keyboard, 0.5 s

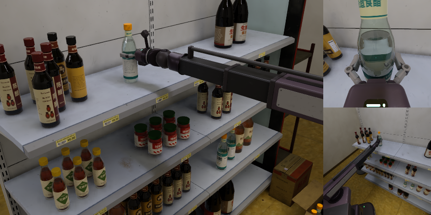R -157 395 1320, -85 1 53, 53 0 85, 70. Camera 1247, -1 45 89, 100 1 0

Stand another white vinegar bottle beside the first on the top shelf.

> d34 s20
